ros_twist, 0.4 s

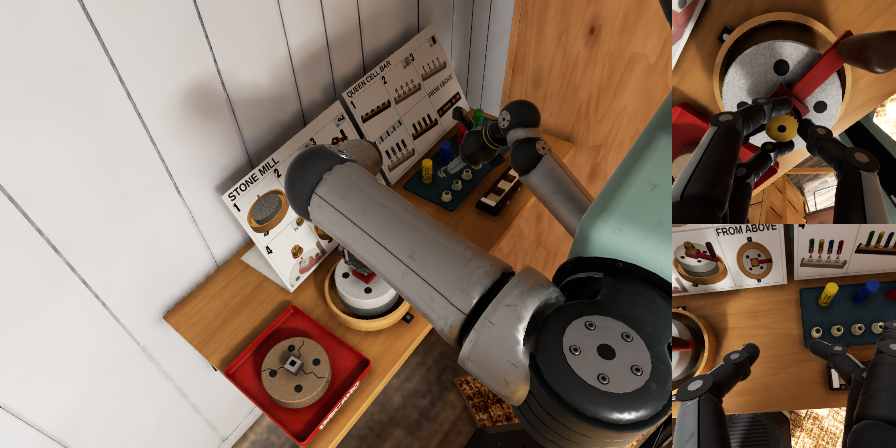R 520 -296 223, 61 -2 -79, -2 -100 1, 48, tips 0 -34 145, 23 96 135, 0 32 147, -23 102 129. L 559 -8 133, 0 0 -100, -79 -62 0, 27, tips 0 21 144, 23 -2 144, 0 -23 147, -23 5 144. Base. Camera 72 479 1038, 50 -44 -74, -75 -65 -13

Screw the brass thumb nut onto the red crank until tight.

right_twist: {linear: {x: 0.000, y: 0.000, z: 0.000}, angular: {x: 0.00, y: 0.00, z: 0.00}}
right_gripper: {position: 0.049}
right_thumb: {thumb_x: 0.000, thumb_y: 0.000, thumb_z: 0.000}
right_index: {index_x: 0.000, index_y: 0.000, index_z: 0.000}
right_middle: {middle_x: 0.000, middle_y: 0.000, middle_z: 0.000}
right_ring: {ring_x: 0.000, ring_y: 0.000, ring_z: 0.000}
left_twist: {linear: {x: 0.001, y: -0.001, z: 0.002}, angular: {x: 0.01, y: 0.00, z: 0.43}}
left_gripper: {position: 0.030}
left_thumb: {thumb_x: 0.000, thumb_y: 0.015, thumb_z: 0.001}
left_index: {index_x: 0.000, index_y: -0.005, index_z: 0.000}
left_middle: {middle_x: 0.000, middle_y: -0.014, middle_z: 0.001}
left_ring: {ring_x: 0.000, ring_y: -0.005, ring_z: 0.000}
cmd_vel: {linear: {x: 0.000, y: 0.000}, angular: {z: 0.000}}
